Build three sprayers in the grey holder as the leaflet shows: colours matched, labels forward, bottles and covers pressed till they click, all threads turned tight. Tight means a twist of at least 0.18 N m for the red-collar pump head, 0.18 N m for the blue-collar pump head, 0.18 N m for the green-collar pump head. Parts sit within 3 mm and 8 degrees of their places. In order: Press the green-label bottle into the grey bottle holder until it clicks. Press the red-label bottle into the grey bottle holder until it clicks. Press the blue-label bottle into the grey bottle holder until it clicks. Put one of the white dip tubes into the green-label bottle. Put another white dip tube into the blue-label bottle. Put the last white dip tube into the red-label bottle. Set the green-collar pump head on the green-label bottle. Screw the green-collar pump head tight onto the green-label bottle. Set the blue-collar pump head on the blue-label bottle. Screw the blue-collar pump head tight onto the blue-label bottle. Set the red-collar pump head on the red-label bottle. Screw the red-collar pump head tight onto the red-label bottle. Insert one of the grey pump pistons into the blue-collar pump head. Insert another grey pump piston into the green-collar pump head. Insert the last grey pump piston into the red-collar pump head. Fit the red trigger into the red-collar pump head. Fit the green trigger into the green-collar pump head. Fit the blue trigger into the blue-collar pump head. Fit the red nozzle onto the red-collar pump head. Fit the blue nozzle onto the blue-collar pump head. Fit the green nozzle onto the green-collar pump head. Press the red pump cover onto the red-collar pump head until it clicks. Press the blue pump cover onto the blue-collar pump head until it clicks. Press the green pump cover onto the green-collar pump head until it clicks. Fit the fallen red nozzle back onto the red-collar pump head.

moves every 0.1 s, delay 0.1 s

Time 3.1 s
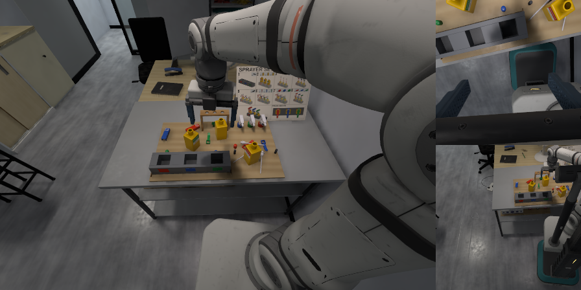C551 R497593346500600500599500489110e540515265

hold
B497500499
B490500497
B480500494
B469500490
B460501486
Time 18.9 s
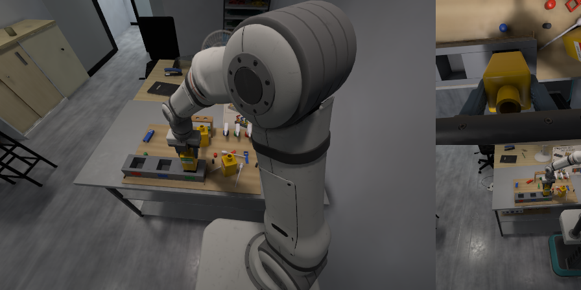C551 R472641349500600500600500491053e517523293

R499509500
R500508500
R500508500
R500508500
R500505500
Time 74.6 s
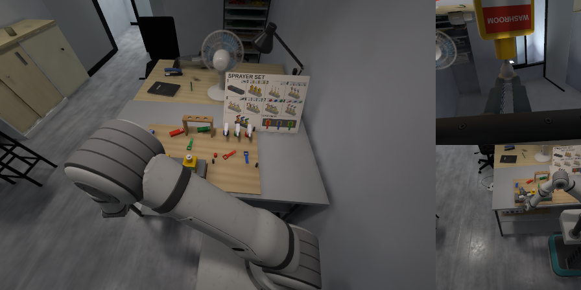C551 R412635356484501599401500484010e466554285

R500500500
hold
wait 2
R500503500502500503509
R499507500503500505500
R499510501503500504500
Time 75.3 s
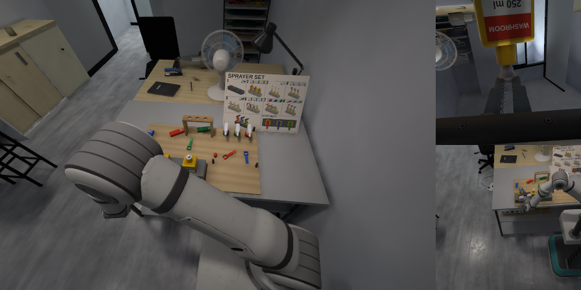C551 R412636356484499599401497483010e464556286

R500509501
R500508501500500500509
R500506501
R500503500
R500502500500500500510
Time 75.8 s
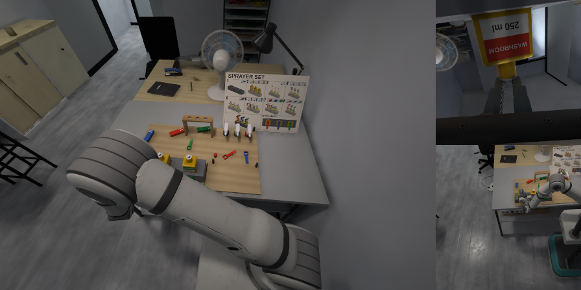C551 R412639356484496599401496484011e462559286

hold
hold
hold
hold
hold
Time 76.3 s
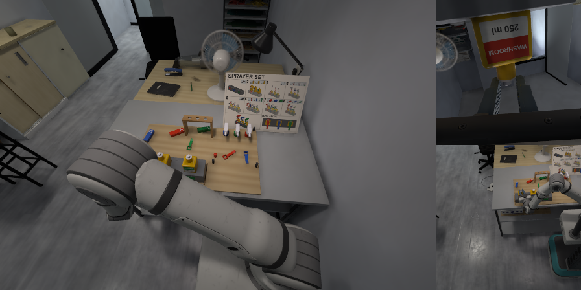C551 R412640356484496599401496484021e462559286

R501495500
R501490501
R502487501499501501500
R505488503499502502500
R510490505498505504500
R516491509496508506500
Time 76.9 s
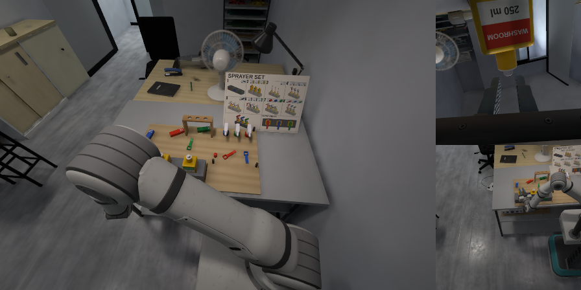C551 R414635357486497599401494486021e465555286

R527493514493514511500
R539494519491520515503
R553497522488527521500
R562500524487533526505
R567503524488537529500
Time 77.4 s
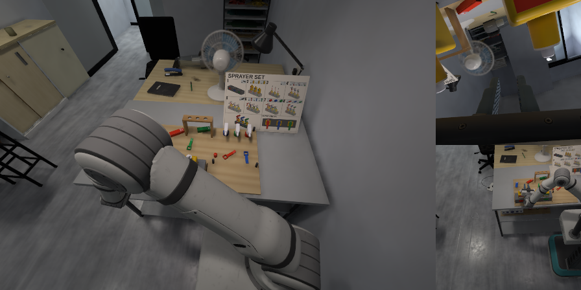C551 R433633365518513598407468521026e473548290

R568506524489538529500
R566508525490539529500
R565509526492539529504
R563510527494540529500
R562511526495540528500
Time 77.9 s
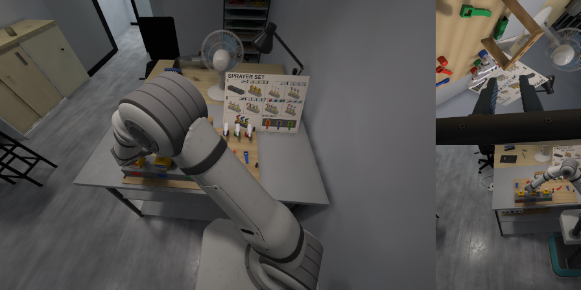C551 R466636378559548565466441574030e487542303

R560512526496540528500
R557514525497539528500
R554514525498539528500
R551514524499540528500
R549515525500540529500
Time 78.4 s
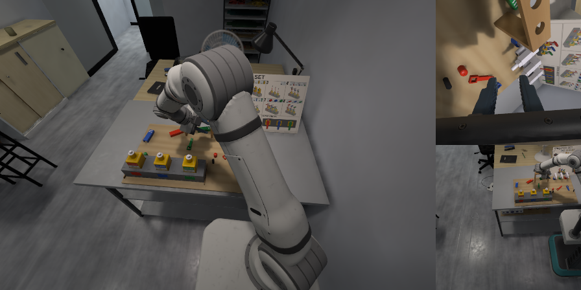C551 R496643390556581519549449571030e507540319

R548515525502540529500
R547514527503540528500
R545512527504539526500
R541512526504534523500
R535512522504528519500
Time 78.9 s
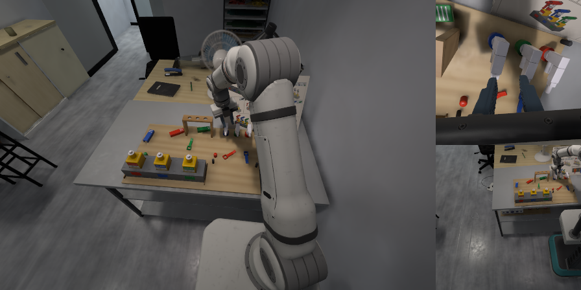C551 R520650404515599498598486514030e529542329

R522512515503518512500
R510513507502509505500
R502509502501503501500
hold
hold
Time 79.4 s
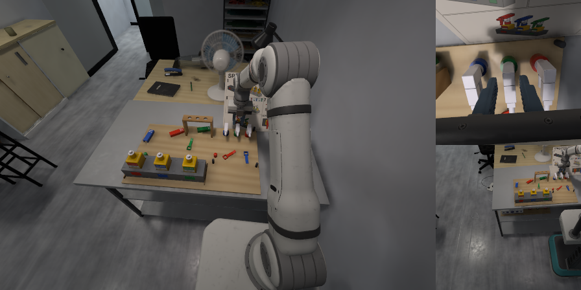C551 R528655409500600500600500491030e535545333

R500500499
R500501499
R500508499
R500516499
R500520499
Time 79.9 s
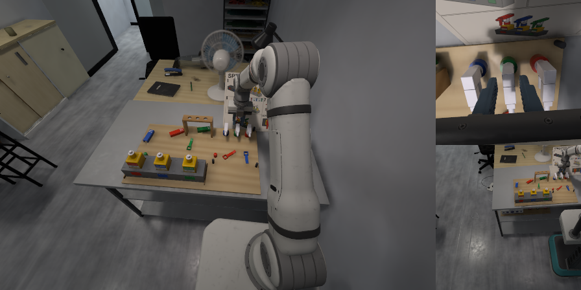C551 R528657409500600500600500491030e535546334

R500518499
R500510499
R500504500
R500500500
R500500500500500500470
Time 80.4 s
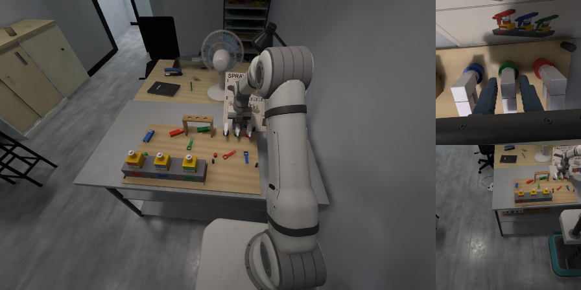C551 R528664409500600500600500491030e535548336

hold
hold
hold
hold
hold
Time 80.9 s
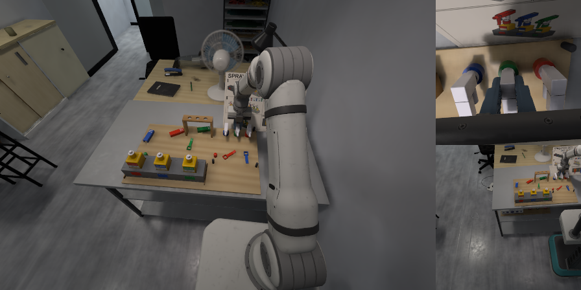C551 R528664409500600500600500491017e535548336

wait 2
R500491500
R500482499
R498471496
R494465491499499499500
R486461479497498498500
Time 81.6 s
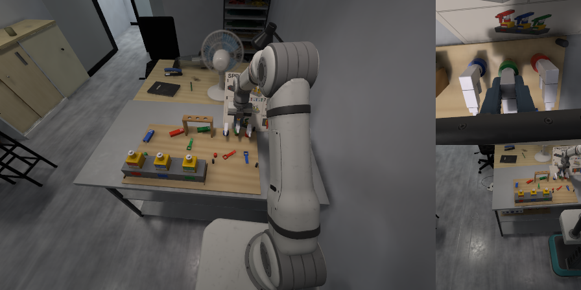C551 R527653407500600500600500491017e535543331

R477461467496497497500
R467465458495496498500
R459469454494495499500
R453475453493495501500
R450478453493495502500
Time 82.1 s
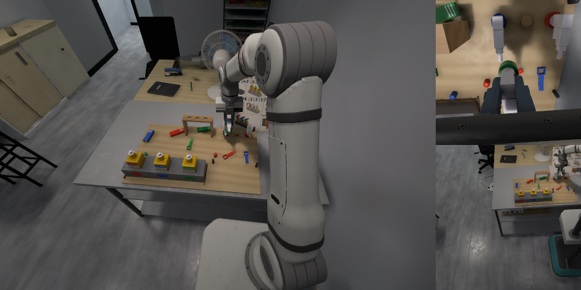C551 R510637387503600492600497499017e528531315

R450480453494495502500
R450481452495495502500
R450480452495495502500
R451479452495495503500
R454482455495495503500
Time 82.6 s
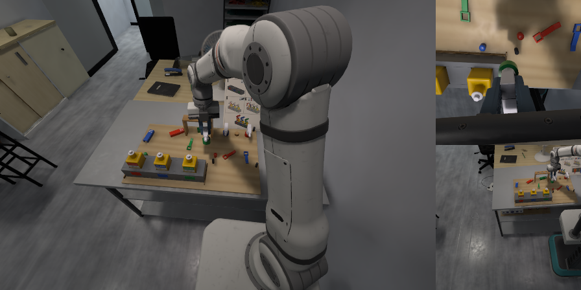C551 R484626363501599483600500508017e522525300

R459487460496496504500
R472499474497497503500
R486509487
R496510496
hold
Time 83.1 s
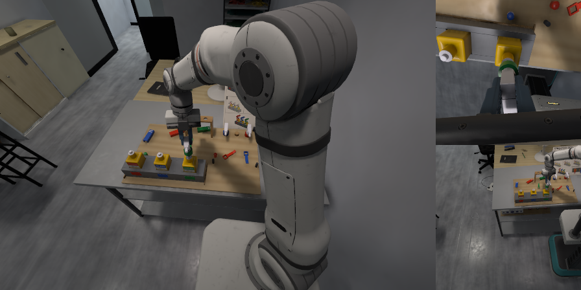C551 R472626351499598479599504512017e519524296

hold
hold
R499508502500500498500
R498515502499500497500
R497515502
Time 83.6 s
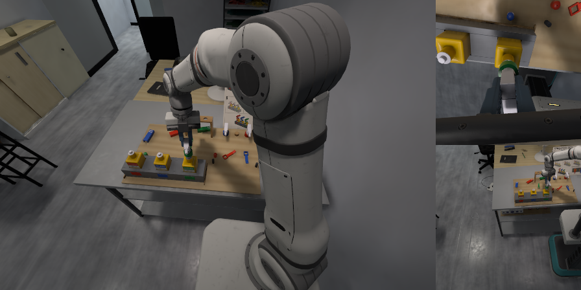C551 R472629352501598479599502512017e517525298

R499508500500500499500
R501503497
R500501496
R500502497
R500501497501500500500
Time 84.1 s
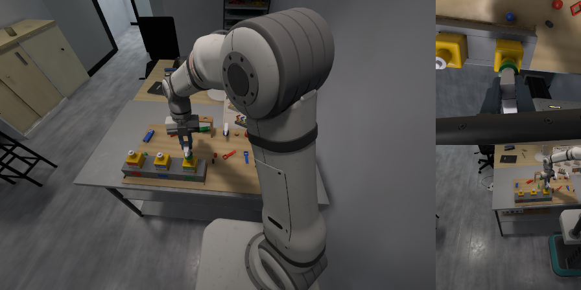C551 R472631351501598479599501512017e516526299

R501501496505500501500
R501501495508500501500
R501500494511500502500
R500501495512500502500
R500503497510500501500
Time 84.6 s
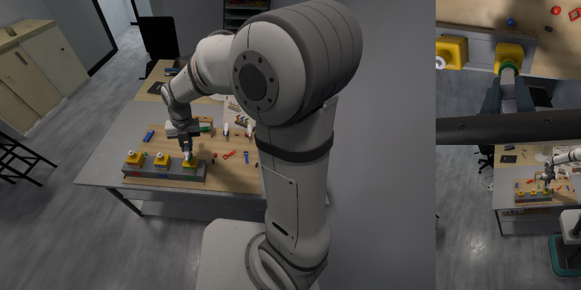C551 R472632349499600494599501512017e519522291

R500505499505500501500
hold
hold
hold
R500502501500507501500
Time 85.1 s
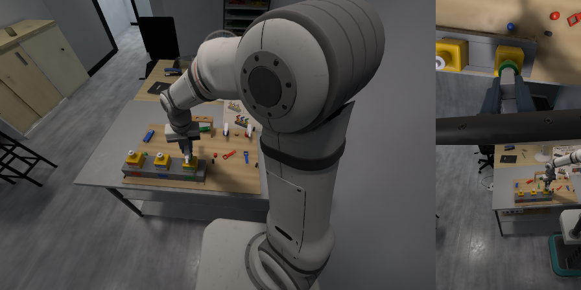C551 R472633349499600499599501512017e520522290

R500501501500515500500
R500501501500528500500
R500501501500538500500
R500501501500546500500
R500501501500550500500
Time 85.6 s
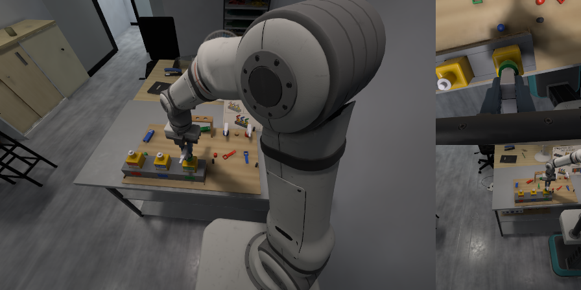C551 R472633349499600499592501462017e520522290

R500501501500552500500
R500501501500552500500
R500501501500549500500
R500501501500543500500
R500501501500532500500
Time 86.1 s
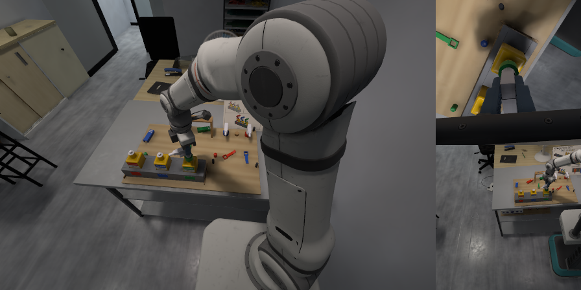C551 R472633349499600500532500405017e520522290

R500501501500521500500
R500501501500511500500
hold
hold
R500501501500500500511
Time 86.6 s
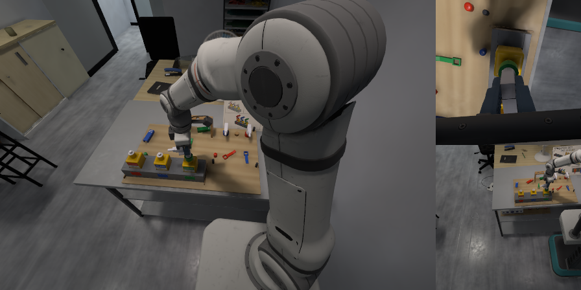C551 R472633349499600500512500401017e520522290

hold
hold
hold
R503498500
R519494502
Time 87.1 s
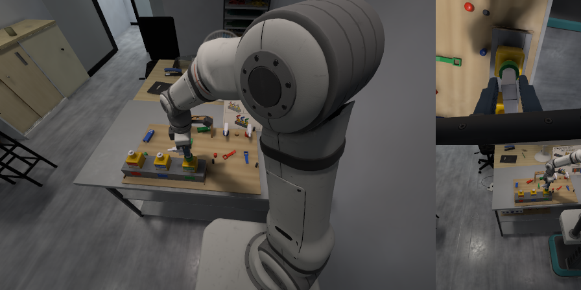C551 R472633349499600500512500401028e520522290

R533490502500499500472
R529491489500494501500
R512496474500489500500
R488499468500485499500
R471499474500485499500
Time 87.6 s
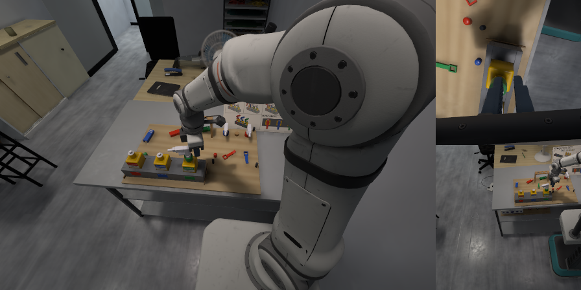C551 R480630342499600500525501403006e526518282

R461500488500485500500
R459500503500485500500
R464500519499485500500
R473500531499485501500
R489501539500486501500
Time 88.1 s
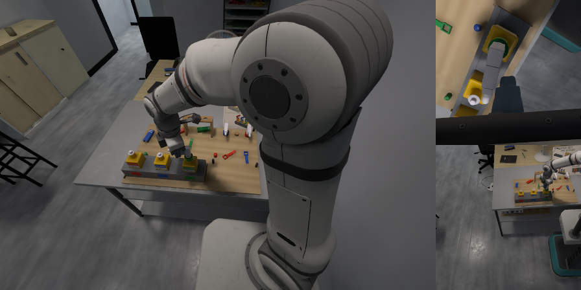C551 R462630345499600499550500413000e517522289

R504501540501485501500
R520501535501485500500
R531500526500485500500
R539500511500486500500
R541500496501485500500
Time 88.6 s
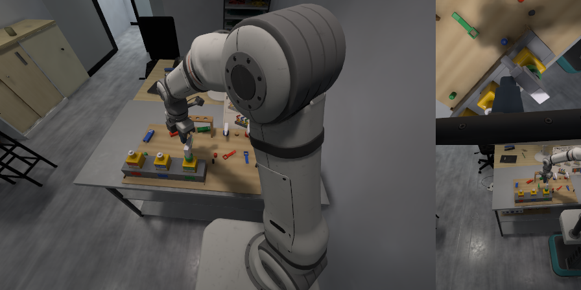C551 R472631360498600499570501429000e518524295

R535501479501485500500
R526500468500485500500
R510500461500485500500
R495500459500485499500
R479500465500485499500
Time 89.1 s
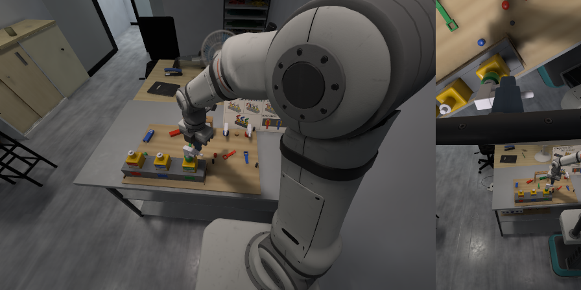C551 R481631345498600500587502450000e526519283

R468500475500485500500
R461500491500486500500
R459500506499486500500
R465501522499485500500
R475501533500485501500
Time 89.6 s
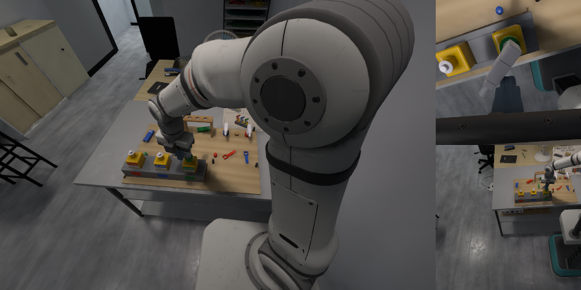C551 R464631342499600500597501474000e518521287

R492500539500485501500
R507500540500485501500
R523501534500485500500
R534501524501486500500
R540500507501486500500
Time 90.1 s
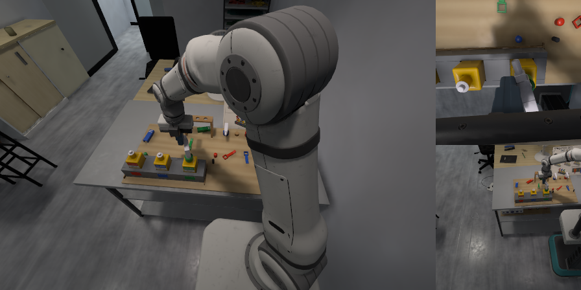C551 R469632359499600499600501500000e517524296

R541500492501485500500
R533500476501485500500
R522500466500485500500
R506500460500485499500
R495499462500486499500
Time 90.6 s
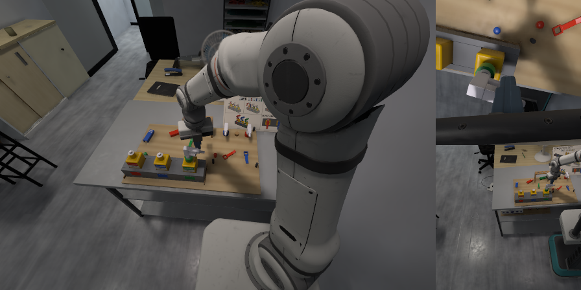C551 R482632348498600500596502526000e526519285

R493491476500491500500
R496483493500496500533
R490483510499496500500
R480489518499493500500
R477496519500493500500
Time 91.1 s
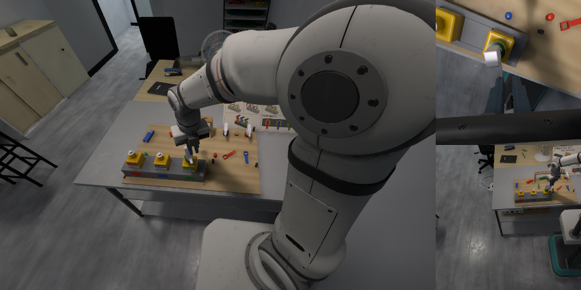C551 R477626345498600500592502539019e526519283

R482498514500495500500
R490499507500497500500
R496500503
hold
hold
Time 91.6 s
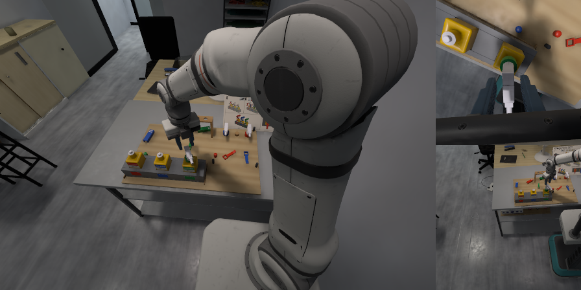C551 R472625349499600499590501543033e522520287

R500508499501504500500
R500516499501506499500
R500521499500505499500
R500520500500502500500
R500513500
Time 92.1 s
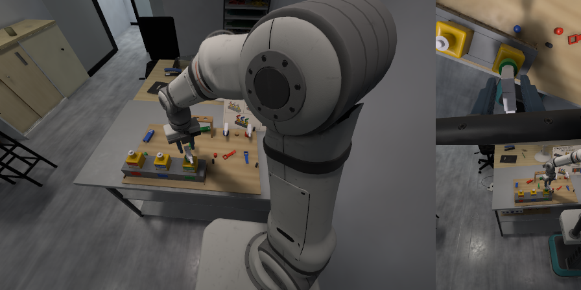C551 R472633349500600500593500538033e520521289

hold
R500500500
R500500500500500500467
hold
hold
hold
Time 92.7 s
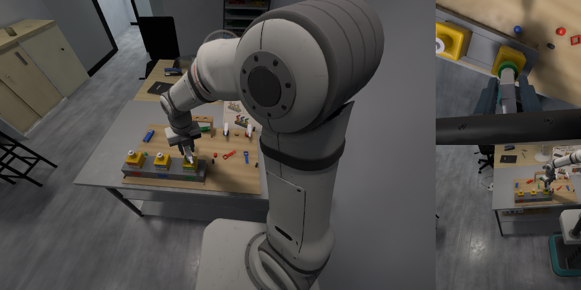C551 R472634349499600500593500538020e519522290

hold
hold
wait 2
R501500500500508500500
R501500500500516500500
R500500500500524500500
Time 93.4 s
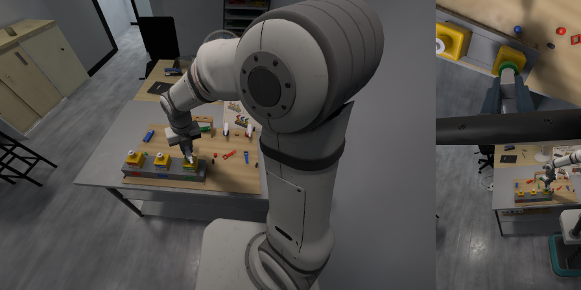C551 R472634349499600500595501531017e520522290

R500500500500528500500
R500500500500525500500
R501500500500518500500
R501500500500512500500
R500500500500509500500
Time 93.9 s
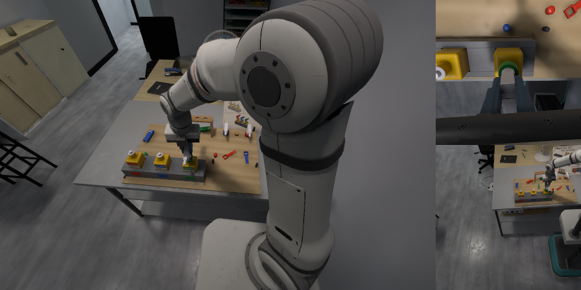C551 R472634349499600501600501494017e520522290

hold
hold
hold
R501500500500502500513
hold
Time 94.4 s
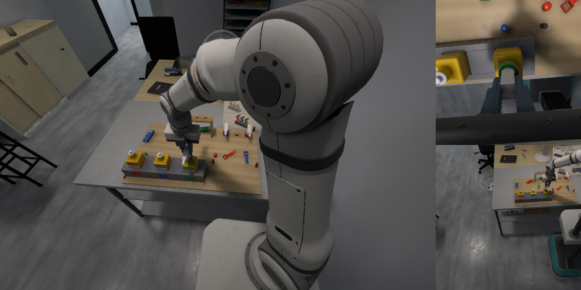C551 R472634349500600501599501490019e519522290

hold
hold
hold
hold
R500493500
R500487500
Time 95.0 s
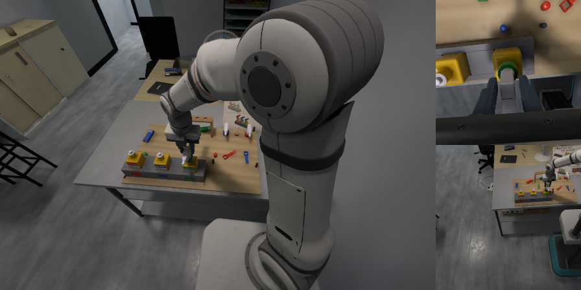C551 R472633349500600500599500489030e520521289

R500484500
R500485500
R500485502
R503486506
R508490515
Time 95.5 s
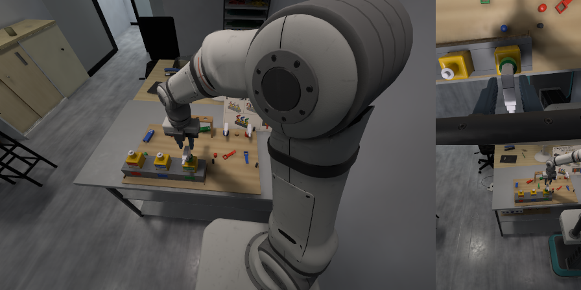C551 R472626350500600501599501489030e522520287

R514496526
R522505539499501499500
R529513548
R534521554498500498500
R537526554498499498503
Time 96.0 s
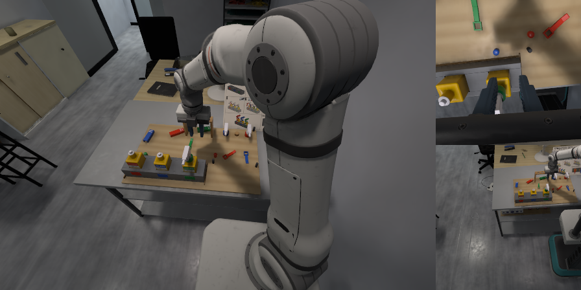C551 R484629370501600499599499488030e522524299

R538529554
R538530554
R538529554500499500500
R537529554501499500500
R535528551502499501500
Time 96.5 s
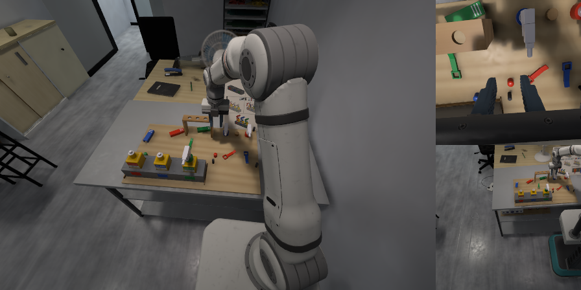C551 R504644397501600497599498489033e525537322

R531527545503499501500
R520525530
R509521515
R502512504
hold
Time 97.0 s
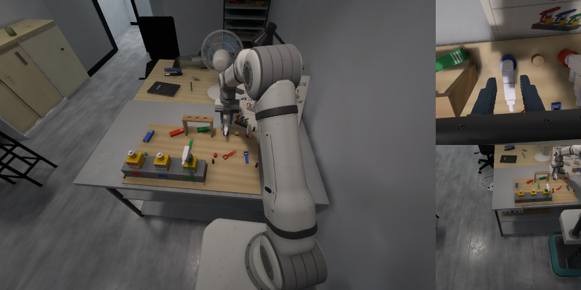C551 R513655410500600499600499490033e528547334

R500500500
hold
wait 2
R500508500500499501500
R499517500501499501500
R500522500
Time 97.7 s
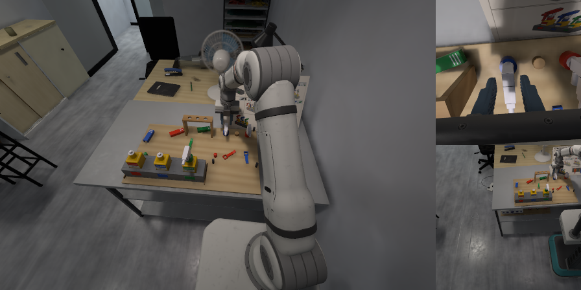C551 R513658410500600500600500491033e528548335

R499518500
R500511500
hold
hold
R500500500500500500467
R500500500
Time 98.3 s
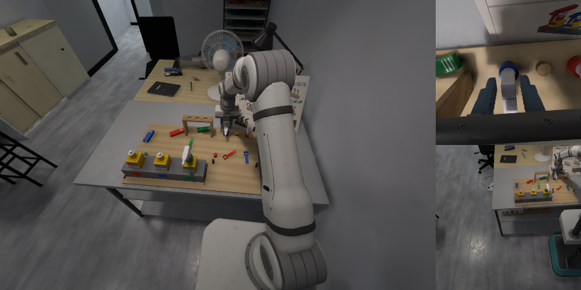C551 R513663410500600500600500491033e527550337

hold
hold
hold
hold
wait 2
R500495500
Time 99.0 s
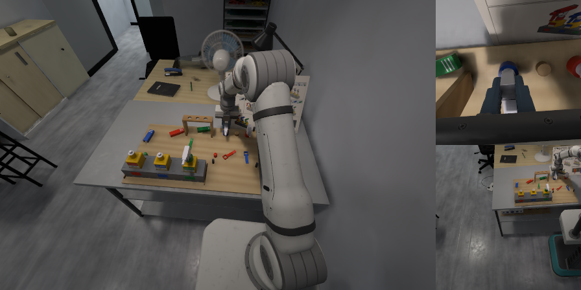C551 R513663410500600500600500491017e527550337

R500490500
R500486500
R500485499
R497483497
R494482493499499499500
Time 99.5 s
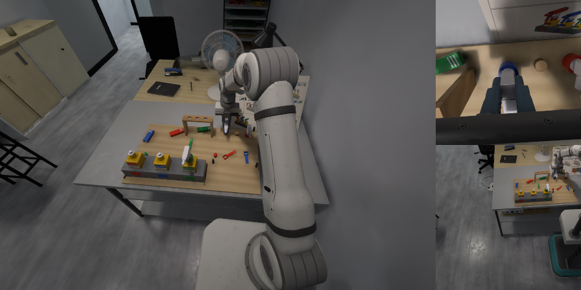C551 R513657410500600500600500491017e528547334

R487482486498498498500
R481482479497497498500
R470481468495496497500
R460478460494495496500
R452476457495495497500
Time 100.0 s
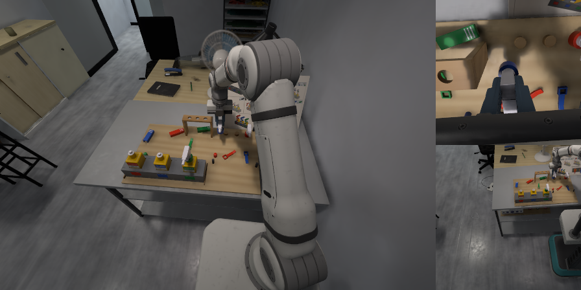C551 R500647397505600494600495497017e521540325

R449475458495495499500
R447474460495496501500
R445474461495496502500
R444475461496496503500
R445476459496496503500
